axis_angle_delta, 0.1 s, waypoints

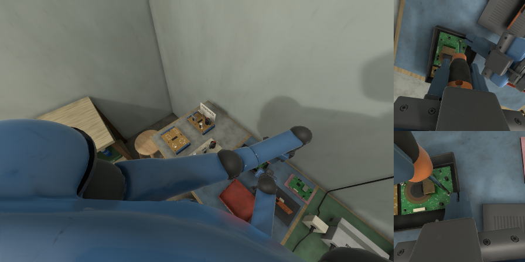R 448 -290 845, 62 -25 -74, -38 -92 -1, 2. L 480 -278 966, 0 0 -100, -96 27 0, 33. Base. Camera 98 22 1622, 54 17 -83, 30 -95 0

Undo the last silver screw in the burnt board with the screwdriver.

right position: 0.0 0.0 0.0; rotation: -0.09 1.00 -0.03 0.6; gripper: 0.0
left position: -0.1 0.1 -0.3; rotation: 0.01 -0.02 1.00 28.0; gripper: 2.3
base: 0.0 0.0 0.0
